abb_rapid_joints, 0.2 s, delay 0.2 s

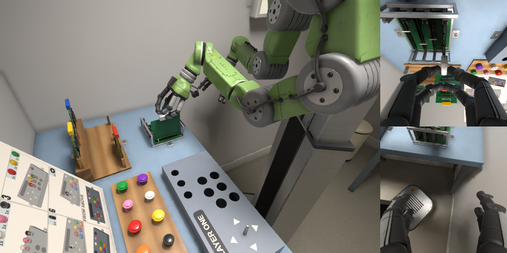R joints 77 -59 61 91 84 -136 26, 236 -302 76, 44 37 -82, 69 -72 4, 126, tips 18 -74 147, 18 74 147, -18 74 147, -18 -74 147. L joints -55 -26 61 69 3 -123 32, 420 -9 135, 53 34 -78, -55 84 0, 10, tips 18 13 144, 18 -13 145, -18 -7 143, -18 7 143. Torso joints 814. Base. Camera 266 609 551, 6 -80 -60, -99 -10 3
T_ROB_R: MoveAbsJ [76.8,-59.1,60.6,90.7,83.5,-136.3,25.6], vmax, fine, tool0;
T_ROB_R: g_MoveTo 126.1;
T_ROB_R: Set_thumb [18.4,-73.8,146.7];
T_ROB_R: Set_index [18.4,73.7,146.7];
T_ROB_R: Set_middle [-18.4,73.7,146.7];
T_ROB_R: Set_ring [-18.4,-73.6,146.7];
T_ROB_L: MoveAbsJ [-54.5,-26.2,61.4,68.7,3.3,-123.0,32.1], vmax, fine, tool0;
T_ROB_L: g_MoveTo 10.2;
T_ROB_L: Set_thumb [18.3,13.5,144.5];
T_ROB_L: Set_index [18.4,-12.7,144.7];
T_ROB_L: Set_middle [-18.4,-6.9,142.5];
T_ROB_L: Set_ring [-18.4,7.2,142.6];
Set_torso [814.5];
Set_base [0.0,0.0,0.0];

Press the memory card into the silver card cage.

T_ROB_R: MoveAbsJ [76.8,-59.1,60.5,90.7,83.5,-136.3,25.5], vmax, fine, tool0;
T_ROB_L: MoveAbsJ [-53.1,-27.7,62.5,71.2,3.2,-122.3,27.8], vmax, fine, tool0;
T_ROB_L: g_MoveTo 12.1;
T_ROB_L: Set_thumb [18.3,14.6,143.9];
T_ROB_L: Set_index [18.4,-15.0,144.3];
T_ROB_L: Set_middle [-18.4,-8.1,142.0];
T_ROB_L: Set_ring [-18.4,8.5,142.0];
Set_base [0.1,0.1,0.0];
